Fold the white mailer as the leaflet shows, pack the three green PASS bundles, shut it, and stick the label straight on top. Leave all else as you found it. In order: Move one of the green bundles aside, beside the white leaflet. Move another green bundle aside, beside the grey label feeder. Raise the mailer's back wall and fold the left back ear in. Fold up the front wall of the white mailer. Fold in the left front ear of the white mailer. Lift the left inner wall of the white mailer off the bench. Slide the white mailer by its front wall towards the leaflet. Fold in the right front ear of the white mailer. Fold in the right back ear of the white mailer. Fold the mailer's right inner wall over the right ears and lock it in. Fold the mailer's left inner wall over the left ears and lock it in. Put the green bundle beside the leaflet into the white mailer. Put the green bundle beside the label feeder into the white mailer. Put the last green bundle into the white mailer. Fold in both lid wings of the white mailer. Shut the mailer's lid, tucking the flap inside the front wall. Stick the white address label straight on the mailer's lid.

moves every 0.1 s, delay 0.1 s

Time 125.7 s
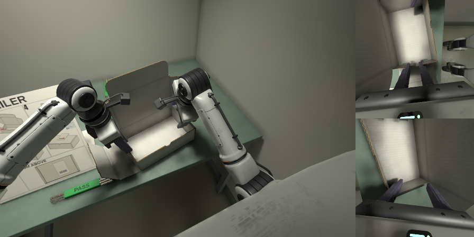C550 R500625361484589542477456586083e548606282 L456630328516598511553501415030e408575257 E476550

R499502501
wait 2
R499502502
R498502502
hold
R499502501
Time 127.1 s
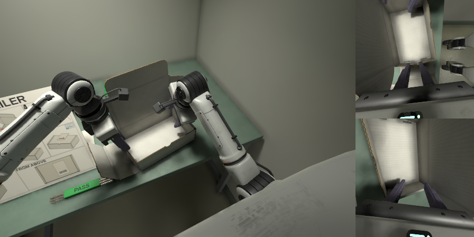C550 R496628361481589541468455583067e549606282 L455623327513598511553502415031e407573258 E476550

R489509499501491499492 L491473494511496511527
R489510499501491500500 L483480490511494511500e484492492
R491510498501491500500 L475487485511491509500
R493511499501494500500 L465496481510489506500
R496512500501497500500 L458503478510488504500
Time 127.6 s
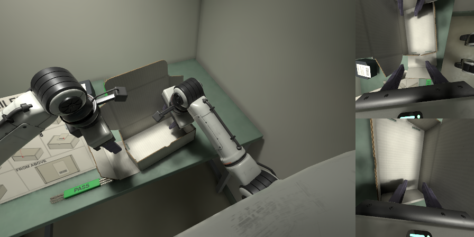C550 R490634360475589539452454575052e551606282 L445610321491594533560531426075e396570250 E476550

R498512500501498500500 L454506477510486504500
R499512500 L456508477509486503500
R499513500 L469513484507490502500
R500514500 L484518493504495502500
R500514500e499502494 L497522500501498501500
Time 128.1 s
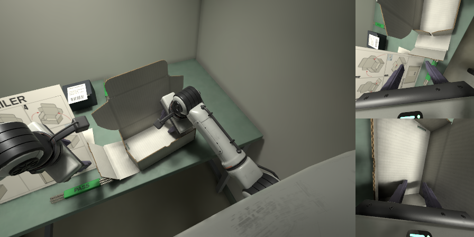C550 R489640360474588539450453573052e553607280 L425615311478587545572545447075e385573231 E476550

R501518500 L503523504500499500500
R501518500 L504516504
L501506503
L500502501
hold
